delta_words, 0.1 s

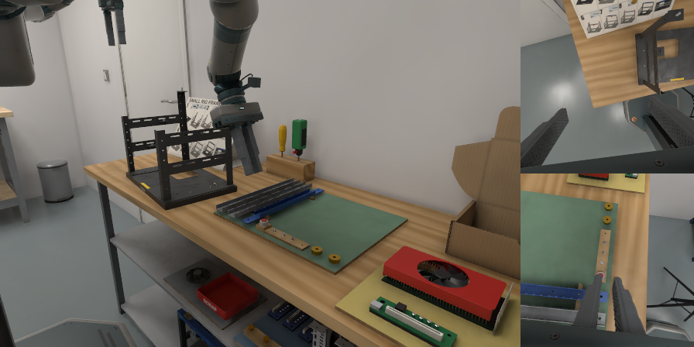R -19 250 795, 28 91 -31, -74 -1 -68, 18. L -569 -88 1412, 0 100 0, 63 0 -78, 128. Base. Camera 1219, 0 31 95, 100 0 0

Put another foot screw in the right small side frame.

R right 48 down 42 near 42 ccw 1 L right 0 tipaway 0 B500500500
